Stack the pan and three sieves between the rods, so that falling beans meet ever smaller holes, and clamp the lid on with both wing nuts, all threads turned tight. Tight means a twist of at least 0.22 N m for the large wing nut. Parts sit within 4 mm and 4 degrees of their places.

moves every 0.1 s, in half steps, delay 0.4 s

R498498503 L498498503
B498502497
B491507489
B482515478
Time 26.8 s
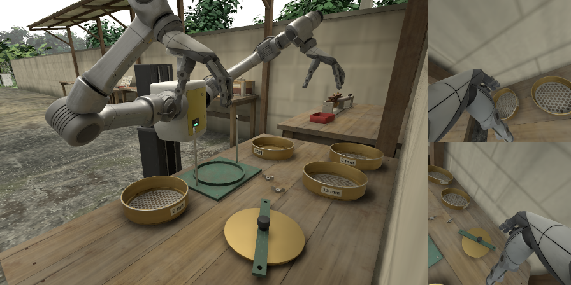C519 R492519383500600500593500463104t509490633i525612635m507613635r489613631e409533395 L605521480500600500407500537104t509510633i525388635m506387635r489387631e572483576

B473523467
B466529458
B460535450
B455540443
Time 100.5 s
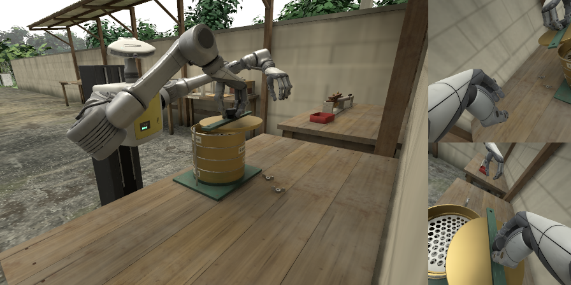C519 R510537436500600499592500540020t515531634i525568635m506567635r489563631e429537384 L571536511511597478457525587030t515472634i525426636m507427635r489426632e515510621

R486500539502506501500t498517495
R493498522t498517495
Rt498517495
Rt498517495
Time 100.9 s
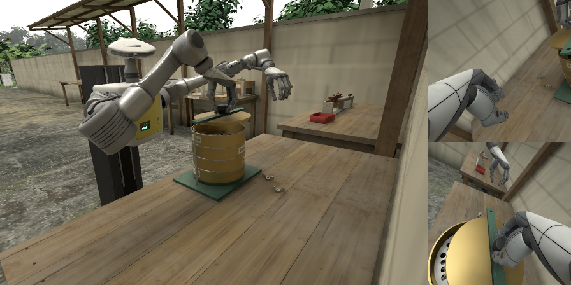C519 R505538454500600500595500532020t515531634i525568635m506567635r489563631e435535386 L571536511511597477457525587030t515472634i525426636m507427635r489426632e515510621

Rt498517495
Rt498517495
Rt498517495
Rt498517495
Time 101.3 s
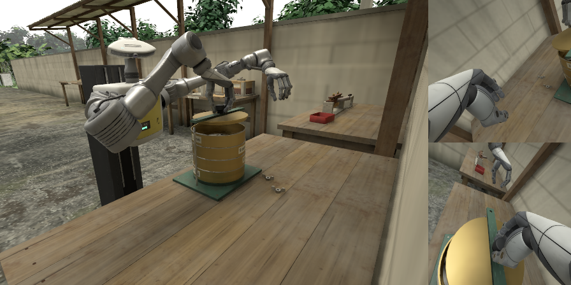C519 R504539456500600500595500531020t515531634i525568635m506567635r489563631e436535387 L571536511511597477457525587030t515472634i525426636m507427635r489426632e515510621

R496498499t498517495
Rt498517495
Rt498517495
Rt498517495
Rt498517495
Rt497517495
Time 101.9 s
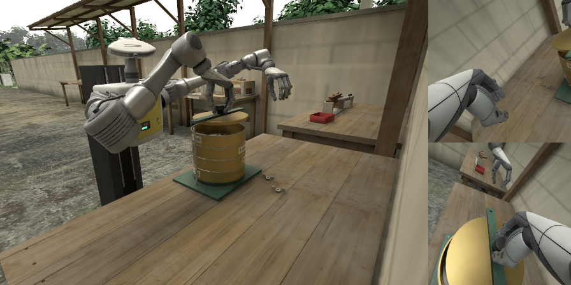C519 R504539456500600500595500531020t515531634i525568635m506567635r489563631e436535387 L571536511511597477457525587030t515472634i525426636m507427635r489426632e515510621

R496498502t497517495
R493502503501500503500t497517495
R492504504502500504500t497517495
R492504504t497517495
R492506504502500501500t497517495
R495506504t497517495
R496506502t497517495
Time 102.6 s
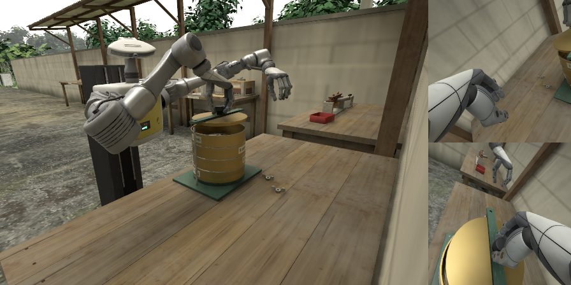C519 R503540457499600501595501531020t515531634i525568635m506567635r489563631e436536387 L571536511511597477457525587030t515472634i525426636m507427635r489426632e515510621

R496506502499500502500t497517495
R497506501t497517495
R497506501t497517495
R497506501t497517495i499490497
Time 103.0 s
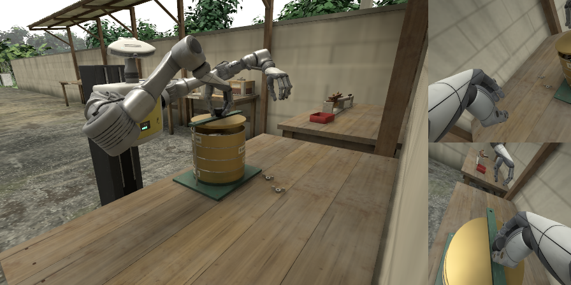C519 R503542457498600502595501531020t515531634i525568635m506567635r489563631e435537387 L571536511511597477457525587030t515472634i525426636m507427635r489426632e515510621

R497506501t497517494
R497506501t496517495
R497508501t496516495
R497508501t496516495
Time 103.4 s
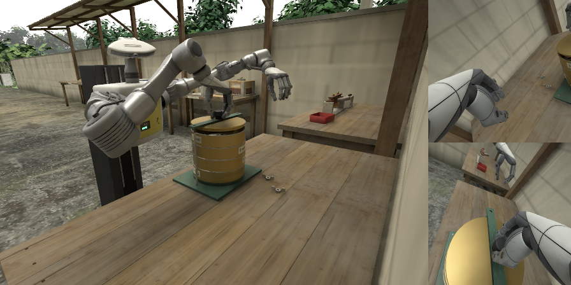C519 R502545457497600501595502531020t515531634i525568635m506567635r489563631e435538386 L571536511511597477457525587030t515472634i525426636m507427635r489426632e515510621

R499506502t496516495
R499506502t496516495
R497504501t496516495
R497504501t496516495
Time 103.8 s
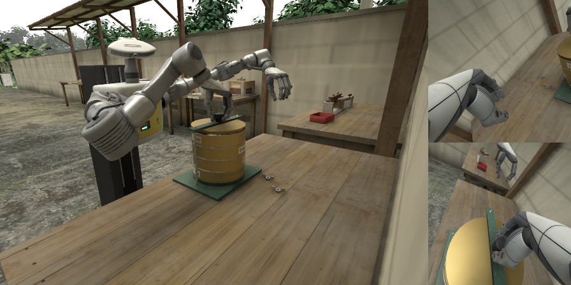C519 R502547457497600501595502531020t515531634i525568635m507567635r489563631e434540386 L571536511511597477457525587030t515472634i525426636m507427635r489426632e515510621

R497502501t496516495
Rt496516495m500496498
R497502501t496516495i499491497
Rt496517495i499490497
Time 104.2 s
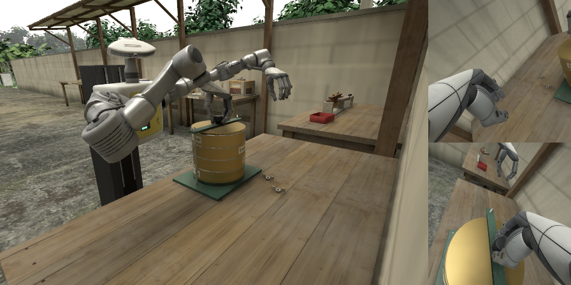C519 R503549457497600501595502531020t515531634i525568635m506567635r489563631e434541386 L571536511511597477457525587030t515472634i525426636m507427635r489426632e515510621

Rt496517495i499491497
R497496501500500500500t496517495
Rt496517495
Rt496517495i498490497
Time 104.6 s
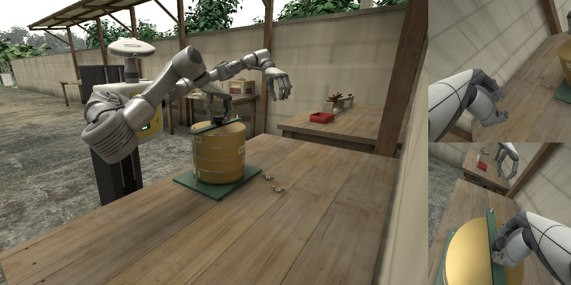C519 R502549457498600501595502531020t515531634i526568635m507567635r489563631e434542386 L571536511511597477457525587030t515472634i525426636m507427635r489426632e515510621

Rt496517495
Rt496517495
Rt496517495
Rt496517495i499490497
Rt496517495
R497498501t496513497i499493498m500497499
Rt499504499i499498500m500499500
Rt500499500i499500500m500501500
Ri500501500r500501500
Rt500499500m500501500r500502500
Ri500501500m500501500r500502500
Rt500497500i500503500m500503500r500504500
Rt499494500i500509500m500510500r500508500
Rt499493500i500512500m500513500r500510500
Rt499496500i499511500m500509500r500511500
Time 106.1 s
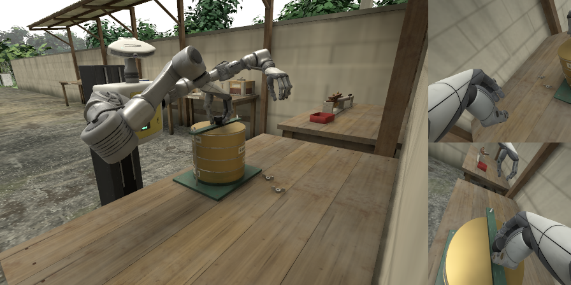C519 R502549457498600501595502531024t515529634i525569635m507569635r489565631e434542386 L571536511511597477457525587030t515472634i525426636m507427635r489426632e515510621

Ri499507500m500502500r500508500
hold
Rt500498500i500503500m500501500r500504500
R500488500t499496500i500505500m500504500r500505500
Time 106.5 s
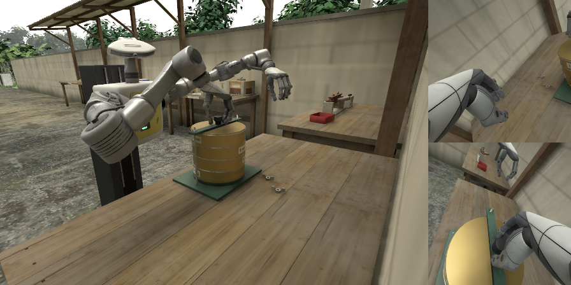C519 R502549457497600501595502531042t514522634i525581635m507581635r489575631e434542386 L571536511511597477457525587030t515472634i525426636m507427635r489426632e515510621

R501474498500498500500
R513454492500494500500i501500500m500502500
R529442481500488500500t500503500i500498500m500498500r500498500
R554456466501476498500t501506500i500494500m500494500r500495500
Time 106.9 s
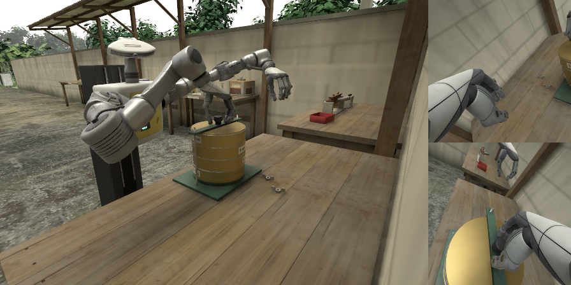C519 R502548457497600501595502531047t514520634i524586635m507582635r488582631e434541386 L571536511511597477457525587030t515472634i525426636m507427635r489426632e515510621

R574484454499468497500i500492500m500495500r500495500
R582512446499466497500t501504500i500490500m500495500r500495500
R581530448501466496500t501504500i500495500m500495500r500495500
R576546452501468496500i500495500r500496500
